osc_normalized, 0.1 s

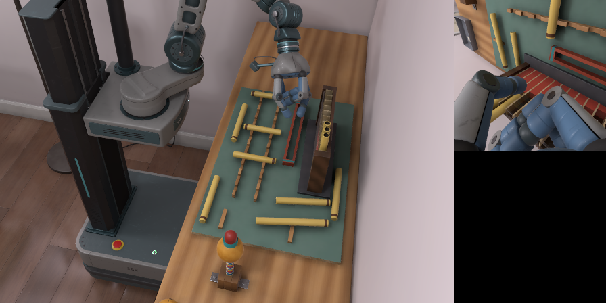R 530 -75 1006, 24 -65 -72, 67 64 -37, 27, tips 0 -20 158, -23 0 94, 0 27 158, 17 0 122. Base. Camera 552 -1054 1877, -14 67 -73, 98 21 1

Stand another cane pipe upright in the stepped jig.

[-0.026, 0.036, -0.082, 0.132, 0.133, 0.060, 0.66, 0.000, 0.000, 0.000, 0.000, 0.000, 0.000, 0.000, 0.000, 0.000, 0.000, 0.000, 0.000, 0.000, 0.000, 0.000]
